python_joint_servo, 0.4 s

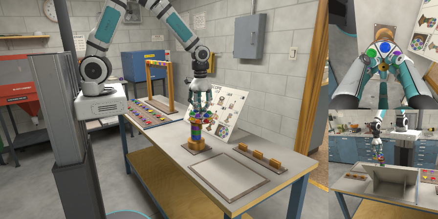R joints 9 21 119 0 40 26, 510 -72 228, 0 0 -100, 83 -56 0, 22, tips 0 -18 146, 18 -6 146, 12 16 146, -10 15 146, -17 -6 146. Torso joints 806. Base. Camera 121 -896 535, 23 92 -32, 96 -26 -6
arm.servo_j([0.158, 0.368, 2.072, -0.006, 0.700, 0.446])
arm.gripper.move(0.022)
arm.move_thumb(0.000, -0.018, 0.146)
arm.move_index(0.018, -0.006, 0.146)
arm.move_middle(0.012, 0.016, 0.146)
arm.move_ring(-0.010, 0.015, 0.146)
arm.move_little(-0.017, -0.006, 0.146)
torso.move(0.806)
base.move(0.000, 0.000, 0.000)

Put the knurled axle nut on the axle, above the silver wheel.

arm.servo_j([0.157, 0.369, 2.076, 0.003, 0.694, 1.291])
arm.gripper.move(0.007)
arm.move_thumb(0.000, -0.010, 0.142)
arm.move_index(0.006, -0.002, 0.140)
arm.move_middle(0.004, 0.005, 0.140)
arm.move_ring(-0.003, 0.005, 0.140)
arm.move_little(-0.007, -0.002, 0.141)
